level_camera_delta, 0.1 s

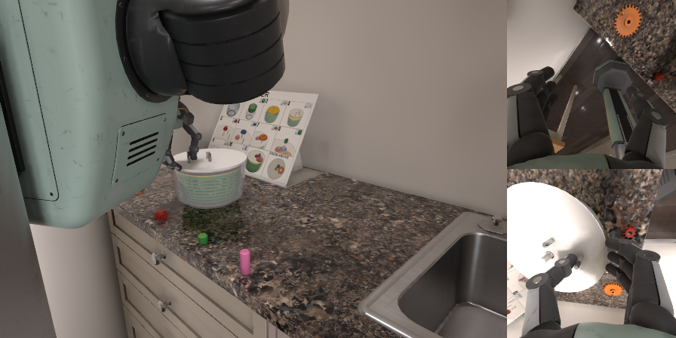R -187 250 872, 13 99 10, -72 16 -68, 47, tips 0 -32 145, 23 29 147, 0 33 147, -23 30 146. L -491 177 914, -2 100 0, 98 2 -20, 109, tips 0 64 145, 23 -63 147, 0 -62 147, -23 -63 147. Base. Camera 386, -1 31 95, 100 2 0

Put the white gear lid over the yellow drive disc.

R500478500500500500511t500493500i500508500m500506500r500507500 L500500500500500500501t500500500i500500500m500499500r500499500 B500500500
